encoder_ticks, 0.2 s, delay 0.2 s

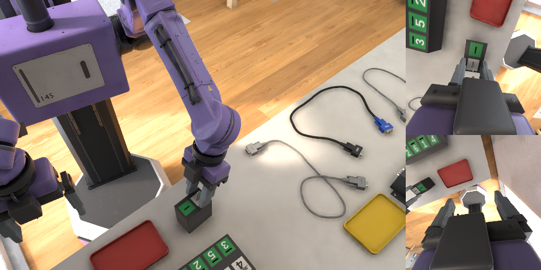R joints 143 -6 22 54 26 -109 56, 580 -91 249, 0 0 -100, 0 -100 0, 94. L joints 145 -6 -4 86 44 -68 -70, 576 185 94, 7 -25 -97, -97 -25 0, 35. Torso joints 655. Camera 916 47 749, -58 27 -77, 45 89 -3
3671,1983,2297,2659,2345,811,2685,94,3699,1985,2006,3026,2547,1275,1255,35,655

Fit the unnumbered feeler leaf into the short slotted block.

3672,1983,2297,2661,2345,812,2684,94,3740,1992,2009,2993,2549,1193,1315,85,655
